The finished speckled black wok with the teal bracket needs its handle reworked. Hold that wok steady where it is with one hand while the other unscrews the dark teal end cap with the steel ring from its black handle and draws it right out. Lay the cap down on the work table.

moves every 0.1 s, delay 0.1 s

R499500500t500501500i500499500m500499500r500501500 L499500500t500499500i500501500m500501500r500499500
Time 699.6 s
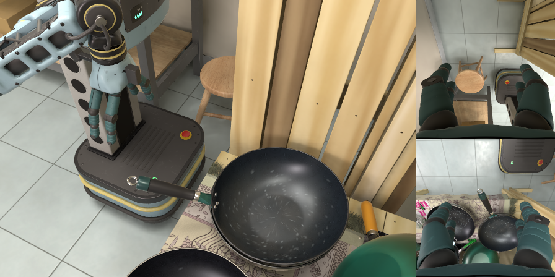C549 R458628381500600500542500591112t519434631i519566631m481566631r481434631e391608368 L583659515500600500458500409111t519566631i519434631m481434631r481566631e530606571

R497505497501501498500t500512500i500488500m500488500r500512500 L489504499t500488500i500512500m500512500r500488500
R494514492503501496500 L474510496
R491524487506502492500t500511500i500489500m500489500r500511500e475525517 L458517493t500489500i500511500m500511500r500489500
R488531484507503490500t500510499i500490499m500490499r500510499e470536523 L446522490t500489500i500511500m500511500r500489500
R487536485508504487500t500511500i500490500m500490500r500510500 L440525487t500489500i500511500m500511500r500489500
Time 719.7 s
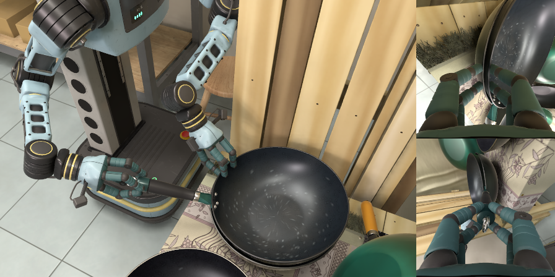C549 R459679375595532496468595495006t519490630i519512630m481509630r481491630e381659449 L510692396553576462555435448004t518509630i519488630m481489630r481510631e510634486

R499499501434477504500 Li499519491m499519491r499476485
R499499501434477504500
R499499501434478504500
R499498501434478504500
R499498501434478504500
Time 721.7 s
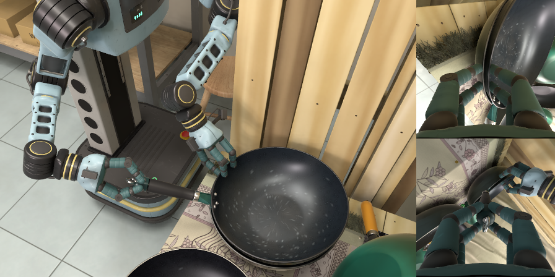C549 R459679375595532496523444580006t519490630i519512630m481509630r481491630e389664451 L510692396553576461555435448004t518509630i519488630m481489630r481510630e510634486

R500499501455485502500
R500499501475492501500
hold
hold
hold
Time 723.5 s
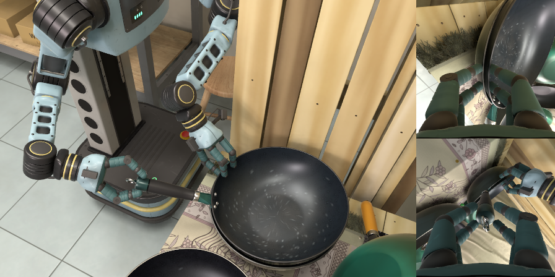C549 R459679375595532496526431567025t518479631i519521631m481521631r481479631e389664452 L510692396553576462555435448004t518509630i519488630m481489630r481510630e510634486

R500499502566522496500
R500499501566522496500
R500499501566522496500
R499499501566522496500e498500499
R499499501566523496500
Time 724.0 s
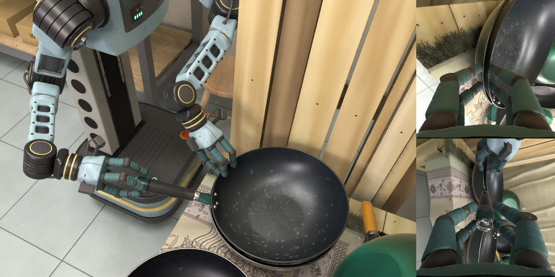C549 R459679375595532496530408474025t518479631i519521631m481521631r481480631e387663451 L510692396553576462555435448004t518509630i519488630m481489630r481510630e510634486

R499499501566523496500
R500499501566523495500 Lt501488494i499519492m499519492r499476485
R500499501566522495500 Li499519492m499519492r499476485
R499499501566522495500 Li499519491m499519491r499476484
R499499501566522496500
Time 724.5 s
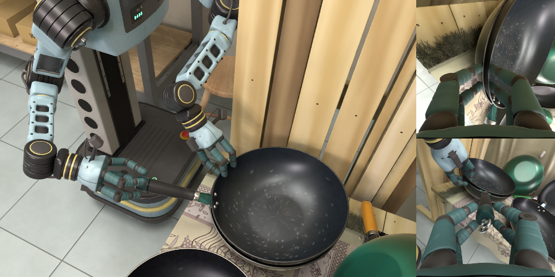C549 R459679375595532496505471404025t518479631i519521631m481521631r481480631e386662451 L510692396553576462555435448005t519509630i519488631m481489631r481510630e510634486

R499499501566522496500
R500499502566522496500
R500499502566523496500
R500499501566523496500
R500499501566522496500
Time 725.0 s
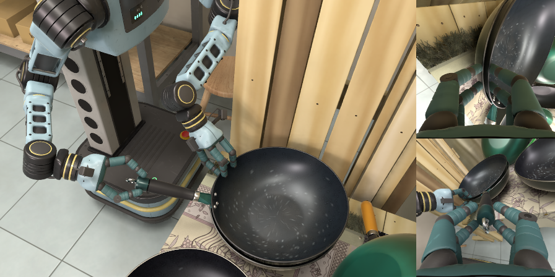C549 R459679375595532496479554418025t518479631i519521631m481521631r481480631e383661450 L510692396553576462555435448005t519509630i519488631m481489631r481510630e510634486

R499499501566522496500
R499499501565522496500
R499499501566523496500
R500499501566523496500e494496498
R500499501566522496500
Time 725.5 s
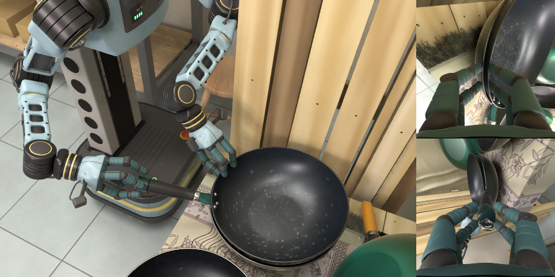C549 R459679375595532496469594515025t518479631i519521631m481521631r481480631e380659449 L510692396553576462555435448005t519509630i519488631m481489631r481510630e510634486

R500499501566522496500
R499499501562521496500
R499499501545515497500
hold
hold
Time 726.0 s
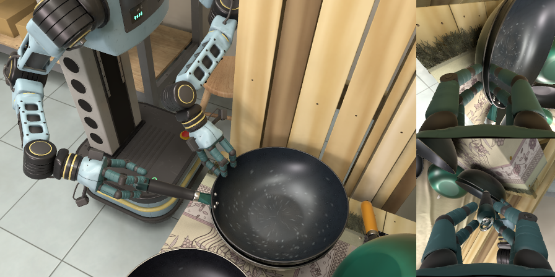C549 R459679375595532496489544589025t518479631i519521631m481521631r481480631e377656447 L510692396553576462555435448005t519509630i519488631m481489631r481510630e510634486

R500499501502501500500
hold
hold
hold
R499500502t500505500i500495500m500496500r500505500
R499500502499500500500
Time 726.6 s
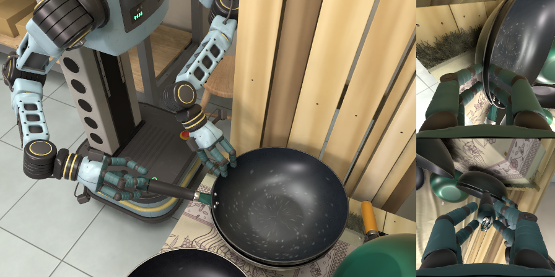C549 R459679375595532496492537592025t518479631i519521631m481521631r481480631e376656447 L510692396553576462555435448005t519509630i519488631m481489631r481510630e510634486

Rt500505500i500495500m500496500
R499499501498499500500t500505500i500495500m500496500r500505500
R499499501496499500500t500505500i500495500m500496500r500505500
R500499501492498501500t500503500i500494500m500496500
R500499501485495501500t500499500i500500499m500496500r500505500
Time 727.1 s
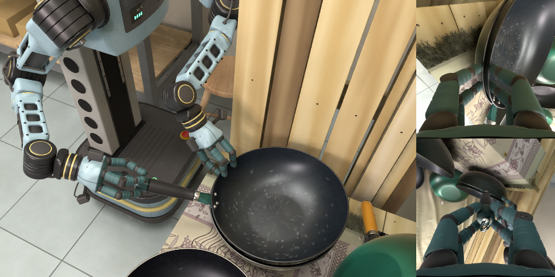C549 R459679375595532496491539592012t518486631i519515631m481516631r481486631e376656447 L510692396553576462555435448005t519509630i519488631m481489631r481510630e510634486

R500499501477492501500i500501499m500498500r500505500
R500499501462487502500t500502499i500496498r500502499
R500499501449483503500t500506498i500489497m500494498r500507497
R500499501439480504500t500509497i500486495m500491496r500509495
R499499501436479504500i500486495m500489495r500511495
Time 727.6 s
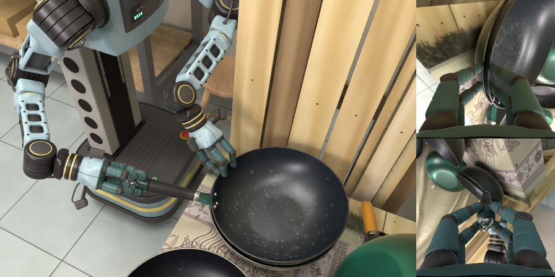C549 R459679375595532496481565573012t519487631i519515631m481513631r481489631e378657448 L510692396553576462555435448005t519509630i519488631m481489631r481510630e510634486

R499499501434478504500t500509496i500486494m500489495r500512494
R499499501434478504500i500484494m500488495r500513494
R499499501434478504500
R499499501434478504500
R499499501434477504500
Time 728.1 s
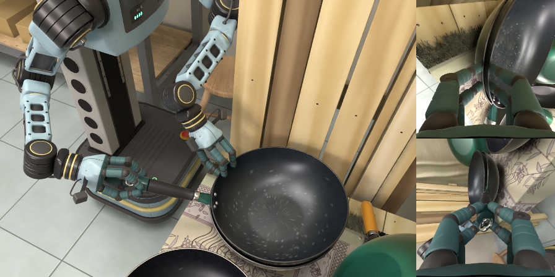C549 R459679375595532495468591475005t519490630i519511631m481511630r481490630e381660450 L510692396553576462555435448005t519509630i519488631m481489631r481510630e509634486

R499499501434477504500
R499499501434478504500
R499499501434478504500
R500498501434478504500
R500498501434478505500
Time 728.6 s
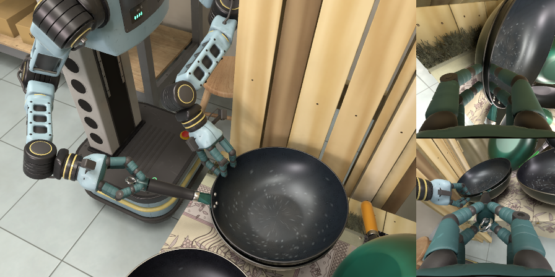C549 R459679375595532495486528405005t519490630i519511631m481510630r481490630e384661451 L510692396553576462555435448005t519509630i519488631m481489631r481510630e510634486

R499499501434478505500
R499499501434477504500
R499499501434477504500
R499499501434478504500
R499499501434478504500
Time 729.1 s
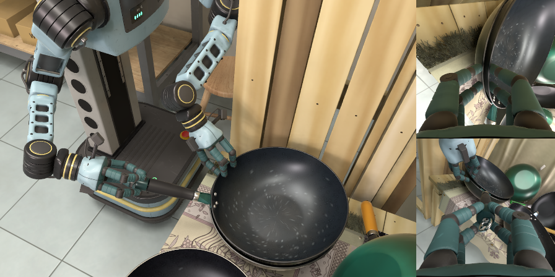C549 R459679375595532496517439423004t519490630i519511631m481510630r481490630e386662451 L510692396553576462555435448005t519509630i519488631m481489631r481510630e510634486

R500499501434478504500
R500499501434478505500
R499499501434478505500
R499499501434478505500
R499499501434478504500
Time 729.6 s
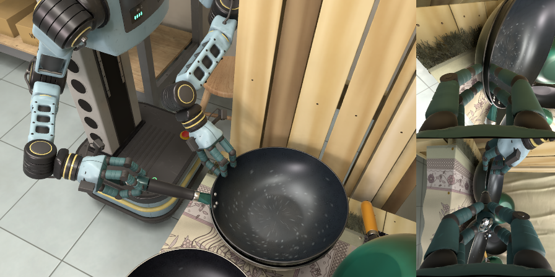C549 R459679375595532495532405502004t519490630i519511631m481510630r481490630e388663452 L510692396553576462555435448005t519509630i519488631m481489631r481510630e510634486

R499499501434478504500 Lt499489495i500521491r500476486
R499499501434478504500e507503501
R499499501433478504500
R500499501437479504500
R500498501455485503500
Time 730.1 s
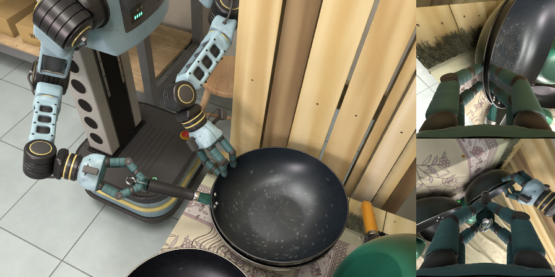C549 R459679375595532496520451585004t519490630i519511631m481510630r481490630e390664452 L510692396553576462555435448005t518509630i519488631m481489631r481510630e509634486

R499498501475492502500
hold
R499499501t499505499i500490496m500494498r500508497
hold
Rm500494497
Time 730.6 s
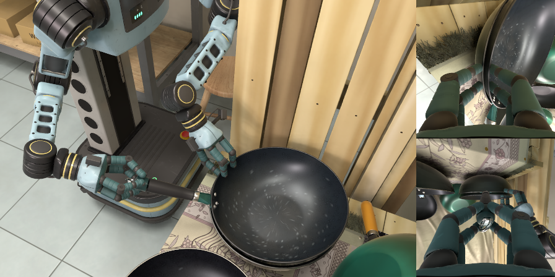C549 R459679375595532495505499600004t519490630i519511631m481510630r481490630e390664452 L510692396553576462555435448005t518509630i519488631m481489631r481510630e509634486

Rt499504498i500492496m500495497r500507496
Rt500498499i500499498m500501499r500500498
R500499501501500499500t500492500i500507500m500507501r500493500
R500499501503501499500t500490501i500509500m500509501r500490501
R499499501509503499500t499490501i500510500m500510501r500490501
R499499501517506499500t499495501i500508500m500507501r500494501
R499499501529510498500t500499500i500503500m500503500
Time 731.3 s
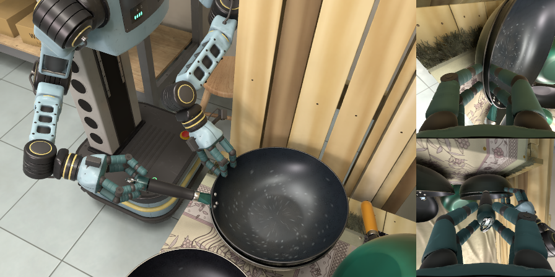C549 R459679375595532495507493599024t519479631i519520631m481520631r481480631e390664452 L510692396553576462555435448005t518509630i519488631m481489631r481510630e510634486

R500499501544515497500i500500501
R500499501556519496500t500501500m500499500
R500499501563521496500i500499500
R499499501565522496500i500499500
R499499501566522496500
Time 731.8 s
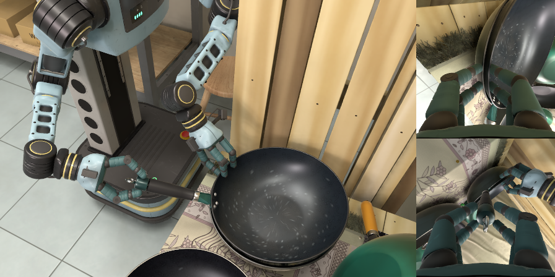C549 R459679375595532495527431567025t518479631i519521631m481521631r481479631e389664452 L510692396553576462555435448005t518509630i519488631m481489631r481510630e509634486

R499499501566522495500
R500499501566522495500
R500499501566522495500e499500499
R500499501566522496500
R500499501566522496500
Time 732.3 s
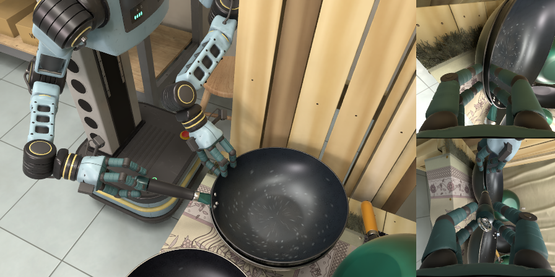C549 R459679375595532496530408474025t518479631i519521631m481520631r481479631e388663451 L510692396553576462555435448005t518509630i519488631m481489631r481510630e509634486

R500499501566522496500
R499499501566523496500
R499499502566523496500
R499499502566523496500
R500499501566523495500
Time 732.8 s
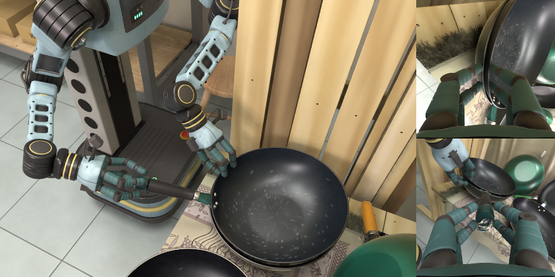C549 R459679375594532496505471404025t518479631i519521631m481520631r481479631e386662451 L510692396553576462555435448005t518509630i519488631m481489631r481510630e509634486

R500499501566522495500
R499499501566522495500
R499499501566522496500
R499499501566523496500e496498499
R500499501566523496500
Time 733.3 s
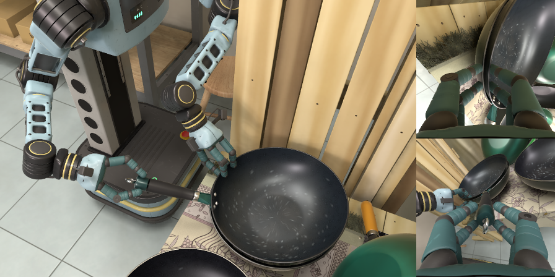C549 R458679375595532496476561425025t518479631i519521631m481520631r481479631e383661450 L510692396553576462555435448005t518509630i519488631m481489631r481510630e509634486

R500499501566523496500
R500499501565522496500
R499499501565522496500
R499499501566522495500 Li500521490r500477486
R499499502566523495500
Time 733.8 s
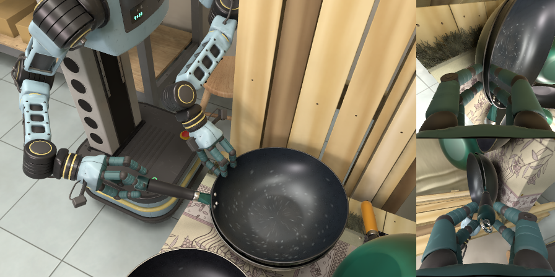C549 R459679375595532496468595505025t518479631i519521631m481520631r481479631e381659449 L510692396553576462555435448005t518509630i519488631m481489631r481510630e510634486

R500499501566523496500
R500499501566522496500
R500499501555518497500
R499499501534512498500
R499499501515505499500
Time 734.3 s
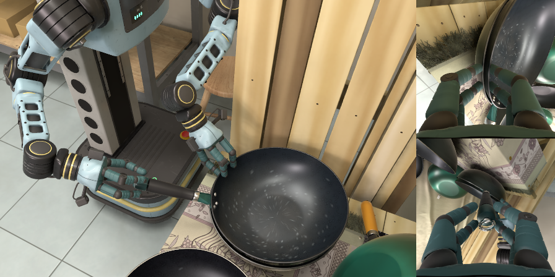C549 R459679375595532496489544589025t518479631i519521631m481520631r481479631e377657448 L510692396553576462555435448005t518509630i519488631m481489631r481510630e510634486

hold
hold
R500499501500500500500
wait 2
Rt500505500i500495500m500496500r500505500
R499499502499500500500
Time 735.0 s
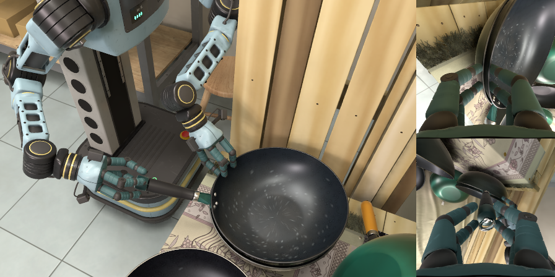C549 R459679375595532496492537592025t518480631i519521631m481520631r481479631e376656447 L510692396553576462555435448005t518509630i519488631m481489631r481510630e510634486

R499499502498500500500t500505500i500494500m500496500r500505500
Rt500505500i500494500m500496500r500505500
R500499502496499500500t500505500i500494500m500496500r500505500
R500499502493498500500t500503500i500500499m500496500r500505500
R500499502485495501500t500499500m500496500r500505500
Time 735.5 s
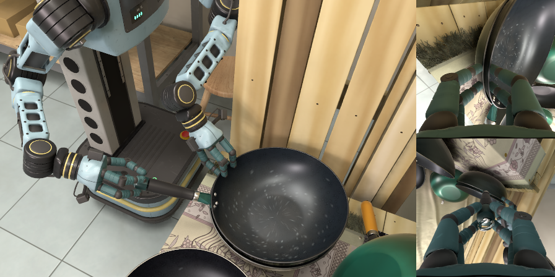C549 R458679375595532495491539592012t518486631i519514632m481515631r481486631e376656448 L510692396553576462555435448005t518509630i519488631m481489631r481510630e510634486

R500499501477492502500i500501499m500501500r500503500
R500499501462487503500t500505498i500491497m500495498r500506497
R500499501449483503500t500509497i500486496m500491496r500510495
R500499501440480504500m500490496
R499499501436478504500t500508497i500487496m500490496r500510496
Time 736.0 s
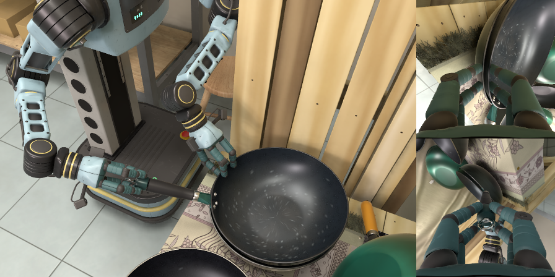C549 R459679375595532495477577560008t519489631i519513631m481512630r481490630e378657449 L510692396553576462555435448005t518509630i519488631m481489631r481510630e510634486

R499499501434478504500t500508497i500486495m500489496r500511495
R499499501434478504500t500509496i500485494m500488495r500512494
R499499501434478504500 Lt501489495i499521489r499477486
R500499501434478505500
R499499501434477505500
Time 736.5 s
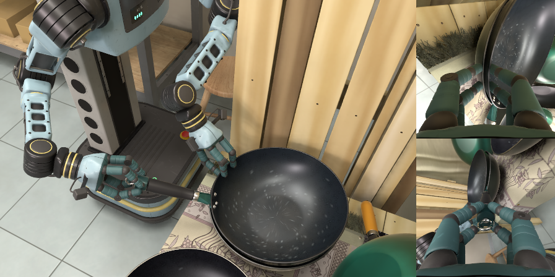C549 R459679375595532495468588466005t520490630i519512631m481510630r481490630e381659451 L510692396553576462555435448004t519509630i519488631m481489631r481510630e510634486

R499499501434477505500
R499499501434477504500
R499499501434478504500
R500499501434478504500
R500499501434478505500
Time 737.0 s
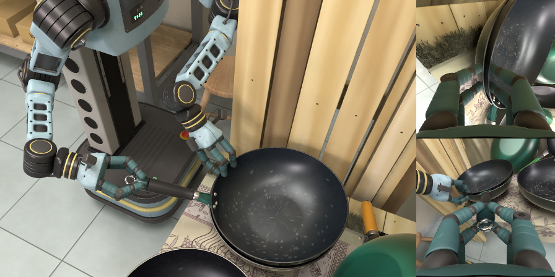C549 R458679375595532495485528405005t520490630i519511631m481510630r481490630e384661451 L510692396553576462555435448004t519509630i519488631m481489631r481510630e510634486

R500499501434477505500
R499499501434477505500
R499499501434477505500
R499499501434478505500
R499498501434478504500
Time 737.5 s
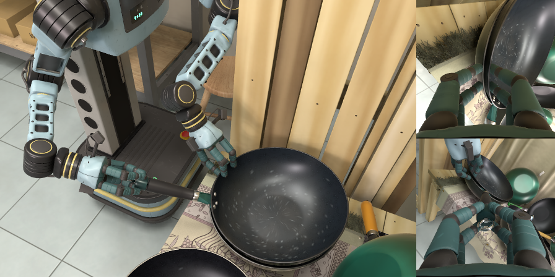C549 R458679375595532495517439423005t520490630i519511631m481510630r481490630e386662452 L510692396553576462555435448004t519509630i519488631m481489631r481510630e510634486

R500498501434478504500
R500499501434477505500
R499499501434478505500
R499499501434478505500
R499499501434478505500e507503501
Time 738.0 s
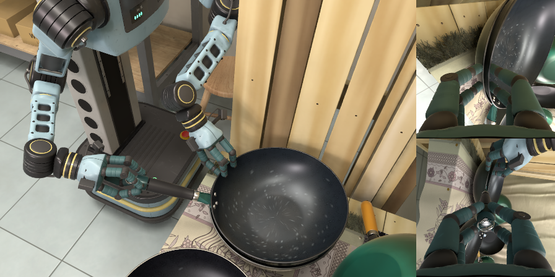C549 R458679375595532495532408522005t520490630i519511631m481510630r481490630e388663452 L510692396553576462555435448004t519509630i519488631m481489631r481510630e510634486

R499499501434478505500
R500499501434478505500
R500499501434478505500
R500499501437479504500
R499499501455485503500
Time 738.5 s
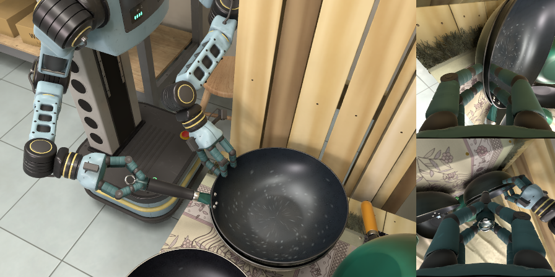C549 R458679375595532495516469594005t520491630i519511631m481510630r481490630e390664453 L510692396553576462555435448004t519509630i519488631m481489631r481510630e510634486

R499499501475492502500
hold
Rt499504498i500490496m500494497r500508496
hold
hold
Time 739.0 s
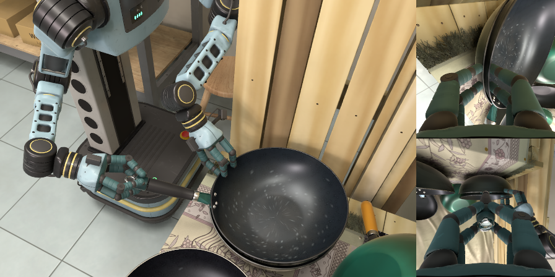C549 R458679375594532495506499600005t520490630i519511631m481510630r481490630e390664453 L510692396553576462555435448004t519509630i519488631m481489631r481510630e510634486

Rt499504499i500492497m500495498r500507497
R500499501501500499500t499498500i500499498m500501499r500500499
R500499501502501499500t499492501i500506500m500508501r500493501
R500499501505502499500t499490501i500509500m500510501r500490501
R499499501512504499500t499490501i500509501m500510502r500490501
R499499501522507499500i500507500
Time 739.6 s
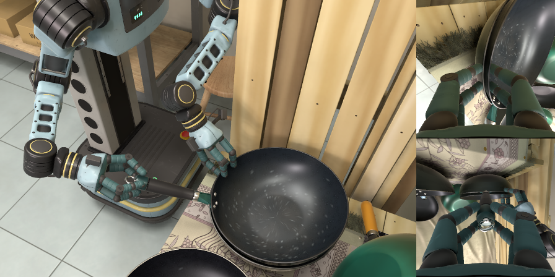C549 R458679375595532495507497600016t519484631i519515630m481516630r481485631e390664453 L510692396553576462555435448004t519509630i519488631m481489631r481510630e510634486

R499499501537512497500t500499500i500503500m500502500r500497500
R500499501551517496500i500501500
R500499501560521496500i500499500r500501500
R500499501564522496500
R499499501566522495500
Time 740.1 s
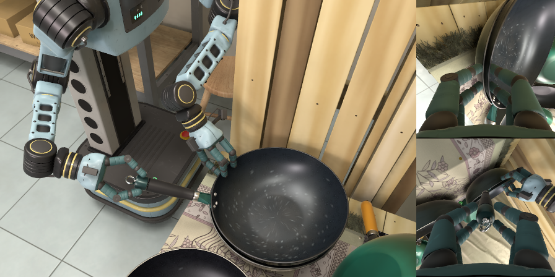C549 R458679375595532495523445581026t518479631i519521631m481521631r481479631e389664453 L510692396553576462555435448004t519509630i519488631m481489631r481510630e510634486

R499499501566522495500e499500499
R499499501566522495500
R500499501566522495500
R500499501566523495500
R500499501566523495500
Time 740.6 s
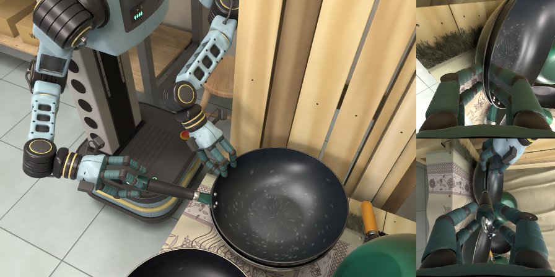C549 R458679375595532495531406483025t518479631i519521631m481521631r481480631e388663452 L510692396553576462555435448004t519509630i519488631m481489631r481510630e510634486

R500499501566523495500
R499499502566522495500
R499499501566522495500
R499499501566522495500
R500499501565522495500
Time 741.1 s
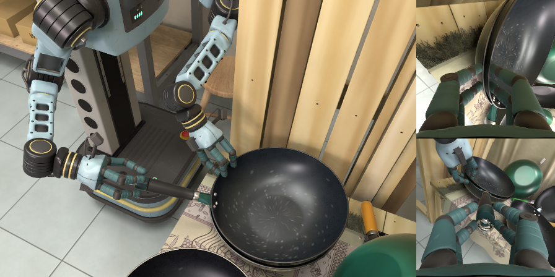C549 R458679375595532495508462408025t518479631i519521631m481521631r481480631e386662452 L510692396553576462555435448004t519509630i519488631m481489631r481510630e510634486

R500499501565522495500
R499499501566522496500
R499499501566523496500e496498499
R500499501566523496500
R500499501566523495500
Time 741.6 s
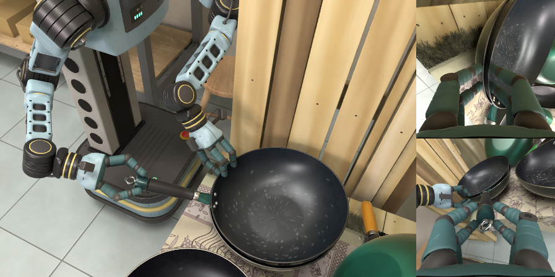C549 R458679375594532495478553418025t518479631i519521631m481521631r481480631e383661451 L510692396553576462555435448004t519509630i519488631m481489631r481510630e510634486

R500499501566523495500
R499499501566523495500
R499499501566522495500
R499499502566522495500
R500500502566522495500
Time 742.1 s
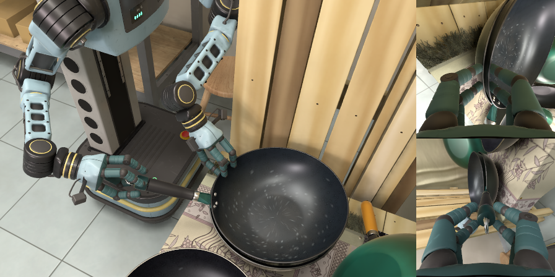C549 R458679375595532495468595505025t518479631i519521631m481521631r481480631e381659450 L510692396553576462555435448004t519509630i519488631m481489631r481510630e510634486

R500499501566523496500
R500499501566523496500
R499499501562521496500
R499499501544515497500
R499499501524508498500
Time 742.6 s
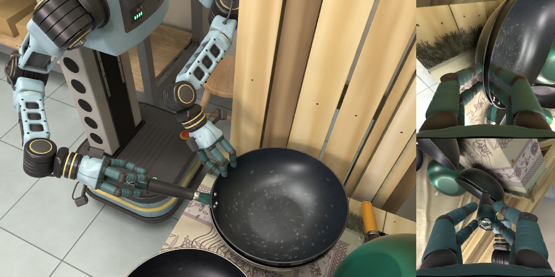C549 R458679375594532495485556581025t518479631i519521631m481521631r481480631e377657449 L510692396553576462555435448004t519509630i519488631m481489631r481510630e510634486

hold
hold
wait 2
Rt500505500i500496500m500496500r500505500
R500499502499500500500
Rt500505500i500496500r500505500
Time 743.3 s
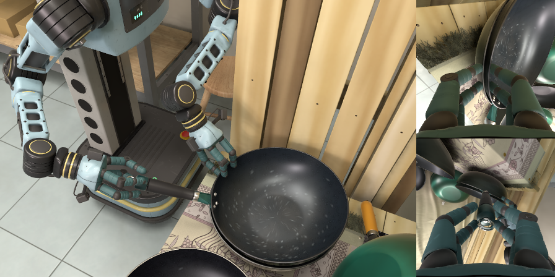C549 R458679375595532495492538592024t518480631i519520631m481520631r481480631e376656448 L510692396553576462555435448004t519509630i519488631m481489631r481510630e510634486

R500499502498500500500t500505500i500496500m500496500r500505500
R500499501496499500500t500505500i500496500m500496500r500505500
R500499501492498500500t500499500i500496500r500505500
R499499501486495501500t500498500i500501500m500496500r500505500
R499499501477492502500i500501500m500496501r500501500 Lt499488494
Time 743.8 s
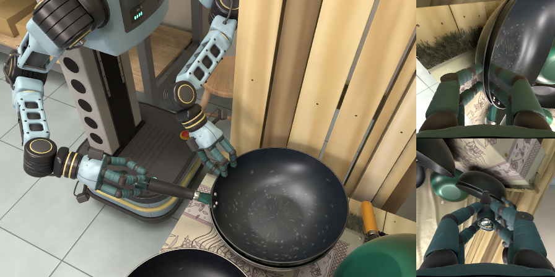C549 R458679375595532495492540591013t518486631i519515631m481515631r481487631e377656449 L510692396553576462555435448004t519509630i519488631m481489631r481510630e510634486

R499499501462487503500
R500499501449483504500m500495500
R500499501440479504500m500494500
R500499501436478504500t500503499i500497499m500497499r500504499
R499499501434478504500t500507498i500491497m500494497r500509497
